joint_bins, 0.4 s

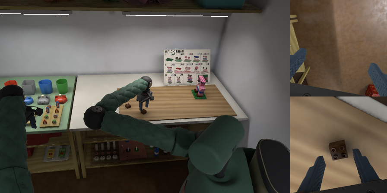R joints 99 -5 94 119 -96 -83 -80, 455 -708 58, 0 0 -100, 55 83 0, 50. L joints 113 15 -93 72 110 -99 58, 865 -51 326, 0 0 -100, 0 100 0, 110. Torso joints 454. Base. Camera 268 564 1071, 12 -81 -58, -98 -18 6

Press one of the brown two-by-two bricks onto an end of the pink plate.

127 128 129 128 129 129 127 115 128 128 128 128 128 128 128 255 128 128 128 128
